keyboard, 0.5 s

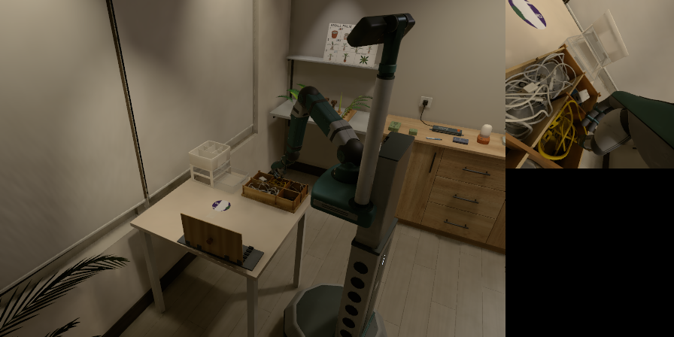R 154 1055 1703, 21 95 22, -77 2 63, 15, tips 15 32 124, 23 62 126, 6 62 125. Base. Camera 1151, 0 51 86, 100 0 0

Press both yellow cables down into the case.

> a1 r7 w1 e1
